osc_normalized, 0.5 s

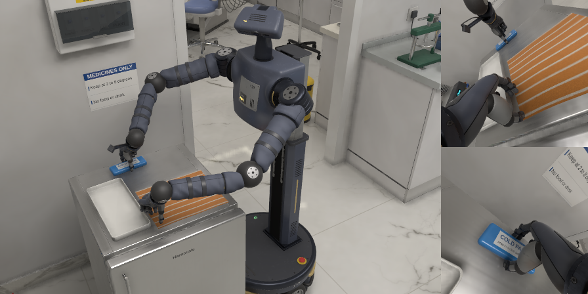R 576 -270 19, 0 -3 -100, -2 -100 3, 57, tips 15 13 125, 23 85 126, 6 85 125, -10 40 63, -21 39 56. L 628 116 34, 0 -2 -100, 0 100 -2, 44, tips 15 -17 125, 24 -76 125, 6 -76 126, -10 -40 66, -21 -39 60. Base. Camera 1098 1313 1174, -45 -70 -55, -83 55 -3

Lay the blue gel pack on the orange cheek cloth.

[0.001, -0.001, 0.211, 0.000, 0.000, 0.000, 0.14, -0.005, 0.010, -0.002, 0.000, -0.011, -0.003, 0.000, -0.013, -0.004, 0.001, 0.006, -0.023, 0.000, 0.006, -0.022, -0.001, -0.007, -0.112, 0.000, 0.000, 0.000, 0.10, 0.000, 0.000, 0.000, 0.000, 0.000, 0.000, 0.000, 0.000, 0.000, 0.000, 0.000, 0.000, 0.000, 0.000, 0.000, 0.000, 0.000, 0.000]
